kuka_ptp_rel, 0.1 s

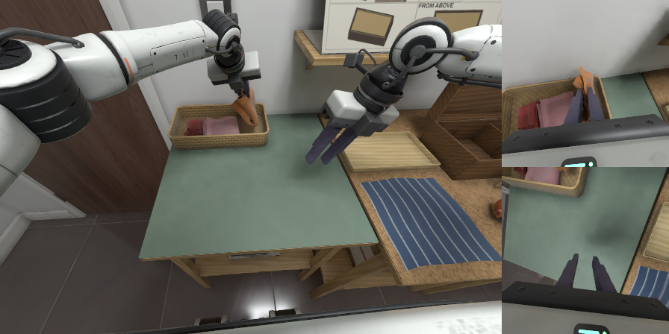R joints 112 57 -108 111 -74 71 -134, 448 -201 931, 9 26 -96, 9 -96 -25, 35. L joints 97 -2 -101 45 -97 55 -130, 730 -36 953, 58 -19 -79, -10 -98 16, 13. Torso joints 310. Base. Head -5 50. Camera 147 -7 1274, 64 -6 -77, -9 -100 0

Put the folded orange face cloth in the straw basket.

R: PTP_REL {A1 -0.03, A2 0.02, A3 -0.01, A4 -0.04, A5 0.01, A6 -0.01, A7 -0.06}
L: PTP_REL {A1 -1.25, A2 1.89, A3 -0.36, A4 1.64, A5 -0.71, A6 -1.89, A7 0.12}
L: GRIP(6.8)
